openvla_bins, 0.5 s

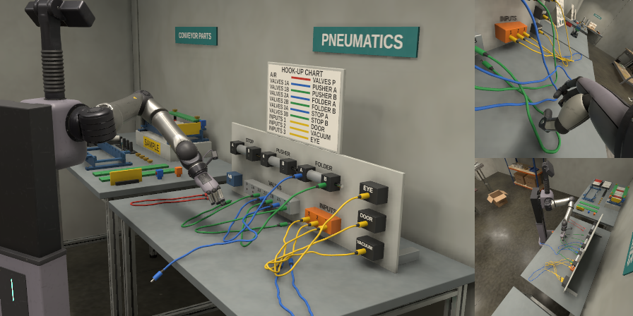R -55 149 1766, 33 87 37, 41 22 -88, 16, tips 14 20 91, 14 59 91, 6 37 62, -8 34 56. Base. Camera 1488, 1 -97 -23

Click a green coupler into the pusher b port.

116 136 124 125 127 130 51 128 128 128 128 128 128 128 128 128 128 128 128 128 128 128
